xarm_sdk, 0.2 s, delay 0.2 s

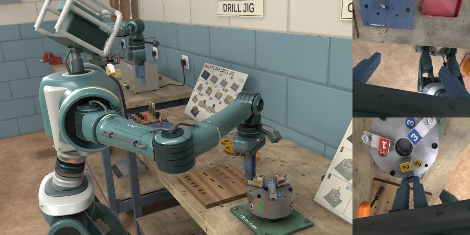R 462 -329 130, 1 0 -100, -77 -64 -1, 9. L 269 318 312, 0 0 -100, 0 -100 0, 110. Base. Camera 48 -1234 628, 22 93 -31, 97 -25 -7
right.set_servo_cartesian([462.5, -328.8, 129.6, -179.6, -0.1, -50.5])
right.set_gripper_position(68)
left.set_servo_cartesian([269.1, 317.9, 311.7, 179.9, -0.1, 0.1])
left.set_gripper_position(850)
base.move(0.0, 0.0, 0.0)

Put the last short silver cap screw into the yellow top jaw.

right.set_servo_cartesian([463.3, -328.2, 129.6, -179.6, -0.1, -50.5])
right.set_gripper_position(184)
left.set_servo_cartesian([269.3, 318.0, 311.6, 179.9, -0.1, 0.1])
base.move(0.1, 0.1, 0.0)
